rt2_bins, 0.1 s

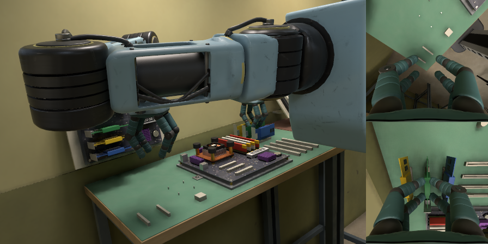R 550 -243 62, 0 1 -100, -100 0 0, 5, tips 19 -10 130, 19 11 131, -19 11 131, -19 -10 131. L 346 299 151, 0 0 -100, -79 -62 0, 33, tips 19 24 131, 19 -24 131, -19 -24 131, -19 24 131. Base. Camera -227 592 350, 82 -54 -22, -57 -82 -11

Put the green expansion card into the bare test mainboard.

0 127 130 135 128 128 128 255 128 128 128 128 128 128 128 128 128 128 128 128 128 128 128 128 128 128 180 128 128 128 128 128 128 128 128 128 128 128 128 128 128 128
